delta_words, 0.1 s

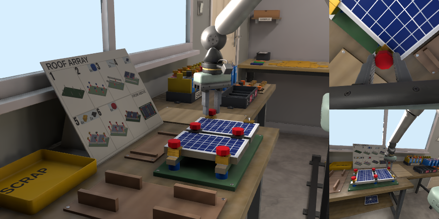R 147 291 1085, 0 100 0, -90 0 -44, 30. Base. Camera 1197, 0 26 97, 100 1 0

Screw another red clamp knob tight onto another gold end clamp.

R right 1 near 1 cw 29 close 10 B500500500
